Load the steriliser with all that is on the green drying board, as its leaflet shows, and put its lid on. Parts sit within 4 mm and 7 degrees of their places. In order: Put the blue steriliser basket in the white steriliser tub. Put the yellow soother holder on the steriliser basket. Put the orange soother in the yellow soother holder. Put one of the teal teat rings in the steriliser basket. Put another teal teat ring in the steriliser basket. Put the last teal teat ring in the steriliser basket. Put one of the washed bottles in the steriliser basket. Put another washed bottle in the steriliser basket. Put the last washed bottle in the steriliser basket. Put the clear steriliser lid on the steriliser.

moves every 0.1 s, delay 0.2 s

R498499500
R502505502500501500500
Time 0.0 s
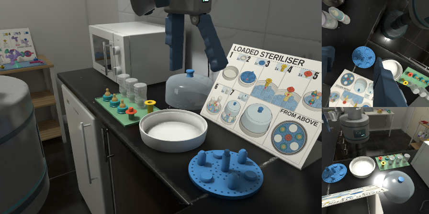C525 R510544379500600500430500571090e438418370

R509515505500502500500
R517528509500504500500
R524538512500506500500
R527544513500507499500
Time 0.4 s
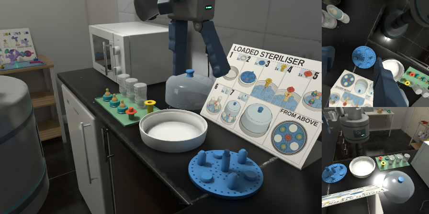C525 R514551381500600500432500573090e445421372

R529545514500508499460
R528545514500508499460
R529544514500508499462
R529544514500508499500
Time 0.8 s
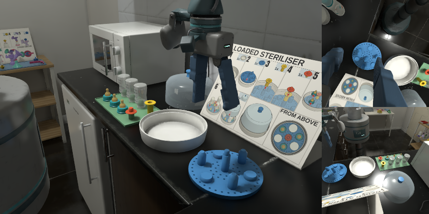C525 R527570387499600500441500580052e463435376

R529544514501507498500
R524541512501506498500
R517535509500505499500
R510523505500503499500
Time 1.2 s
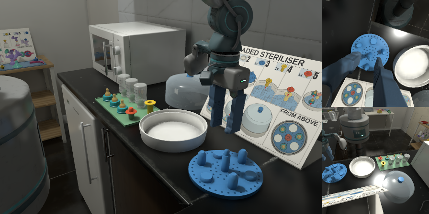C525 R539589392499600500449499586038e478451380

R503512502
R500503500
hold
R499499500
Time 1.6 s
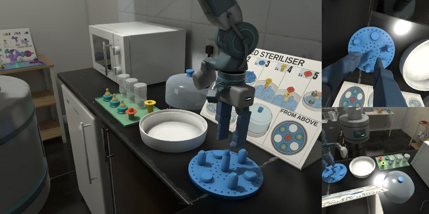C525 R541596393499600500451500587038e481458382

hold
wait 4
R497498500
R497497500
hold
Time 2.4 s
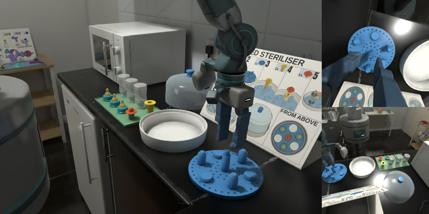C525 R541596393500600500451500587038e481458382

R498498500
hold
hold
R499510500
R500522499
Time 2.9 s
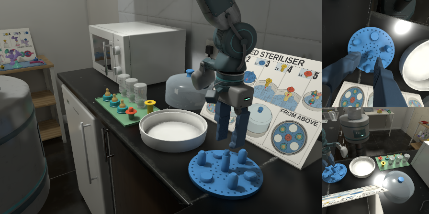C525 R541596393500600500451500587038e481457382

R500530499
R500530498
R499522497
R500513497
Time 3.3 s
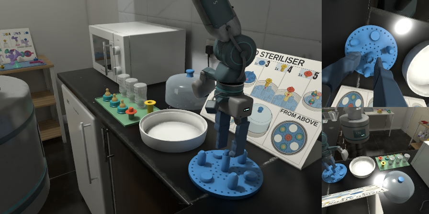C525 R541605393499600500451500587038e486466382

R500505498
R499502499
hold
R498499500500500499473
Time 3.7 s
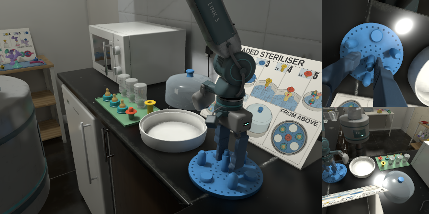C525 R542611392499600500451500587038e487469382

hold
hold
hold
R499499500
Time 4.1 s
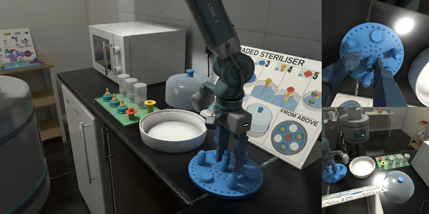C525 R542611392500600500451500587022e487468382

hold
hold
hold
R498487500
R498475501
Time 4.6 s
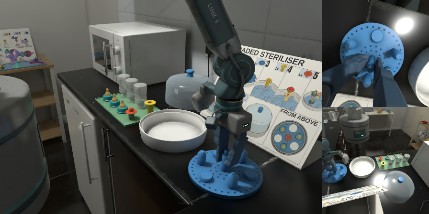C525 R542611392500600500451500587020e487469382

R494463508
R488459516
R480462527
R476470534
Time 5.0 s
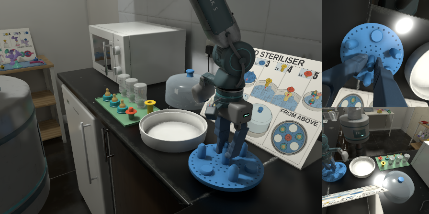C525 R541601394501600500451500587021e482458383

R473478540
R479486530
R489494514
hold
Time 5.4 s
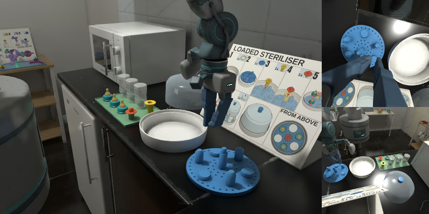C525 R531590409501600500451501587011e474450391

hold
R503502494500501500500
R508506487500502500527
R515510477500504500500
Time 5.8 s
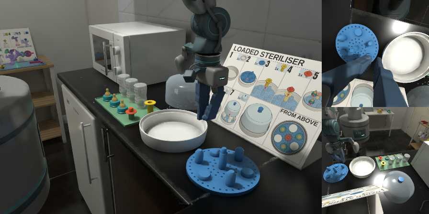C525 R531589410500600500452500587011e474450391

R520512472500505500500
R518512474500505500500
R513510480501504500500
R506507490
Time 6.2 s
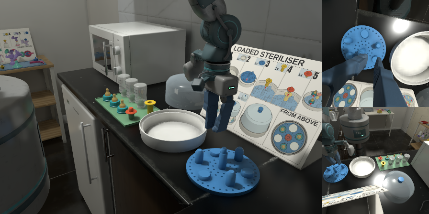C525 R538594401500600500457500590037e480456385

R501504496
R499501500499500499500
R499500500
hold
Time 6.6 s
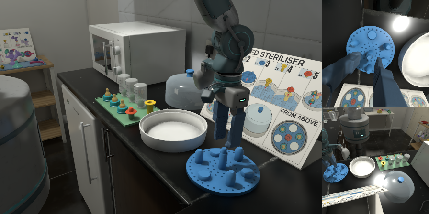C525 R540597397499600501459499591038e481458383

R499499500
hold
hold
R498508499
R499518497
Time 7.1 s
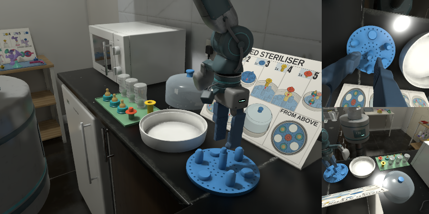C525 R540598397500600500459500591038e482459384

R499526497
R500526497
R499521497
R499513497
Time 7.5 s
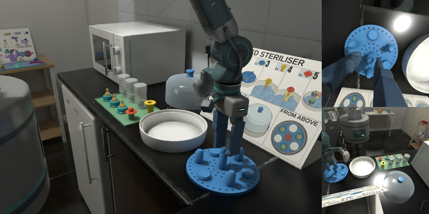C525 R541606396500600500459500591038e485466384

R499505498
R499501499
hold
R499499500500500500473
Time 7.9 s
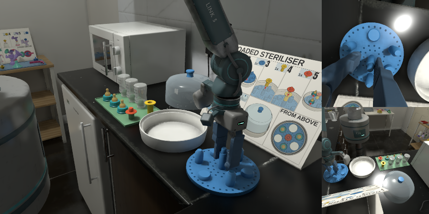C525 R541611395500600500459500591038e487469383

hold
R498499500
R498499500
hold
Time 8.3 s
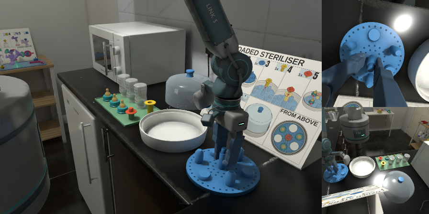C525 R541612395500600500459500591020e487469383

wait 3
R498488500
R498475500
R496461504
R492454510
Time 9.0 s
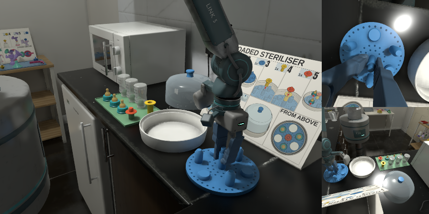C525 R541609395500600500459500591019e485465383

R485456521
R479463530500501500500
R474475538
R472483541500501500500
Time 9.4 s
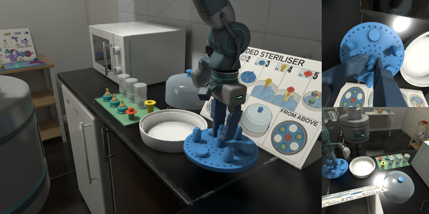C525 R537592401500600500459500591019e477452387

R470492543
R469497543
R470503543501501500500
R470507543
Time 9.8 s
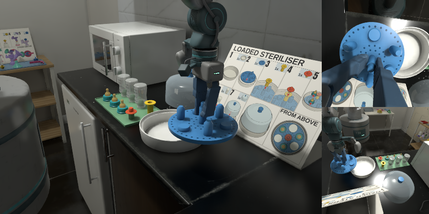C525 R526587418500600500461501592019e469447397

R471512542
R472515539500501500500
R478518530
R485518519
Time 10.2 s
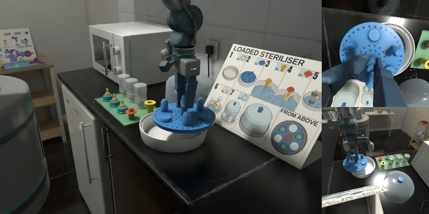C525 R514591436500600500462500592019e465449408

R493512508
R497505502
R499500500
R499500499
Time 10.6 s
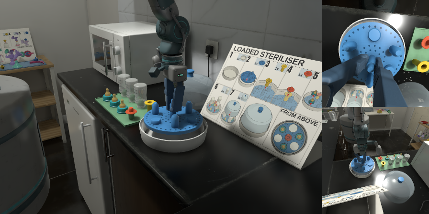C525 R509598443500600500463500593019e465453413

hold
hold
hold
hold
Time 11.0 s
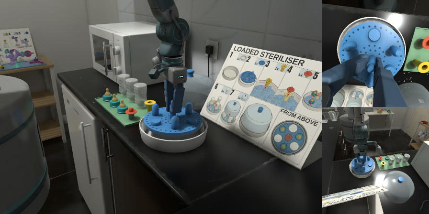C525 R509598443500600500462500593019e466454413

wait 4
R499510498
R499521497
R499526498
R500521500
R498515499
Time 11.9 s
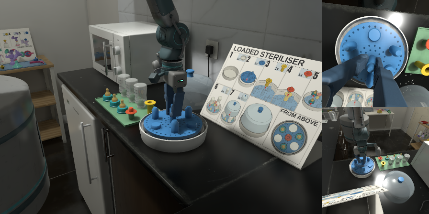C525 R509603442500600500462500593019e468457414

R498509499
hold
hold
R499499500500500500500
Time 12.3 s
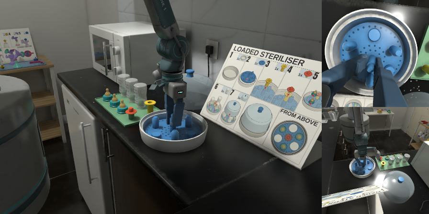C525 R509610442500600500462500593020e470462416

hold
hold
R499499500500500500511
hold
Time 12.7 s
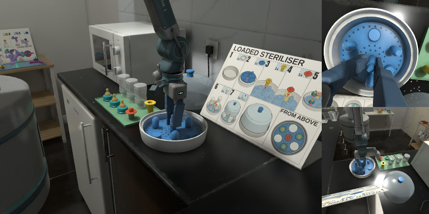C525 R509611442500600500462500593020e470463416

hold
hold
R498497499
R498487500
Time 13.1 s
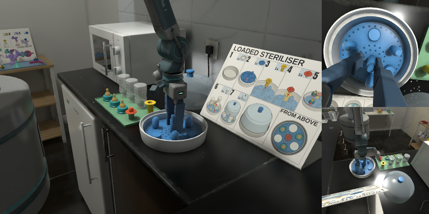C525 R509611443500600500462500593031e470463416

R498475502500501500500
R497462505500503500500
R494457510500507500500
R489463524500512500500
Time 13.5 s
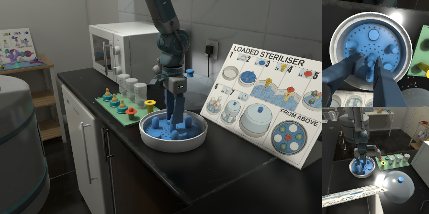C525 R509602443500600500464500593031e467456414

R484474538500516500500
R481487547500518500500
R481494549500519500527
R480500548500519500500
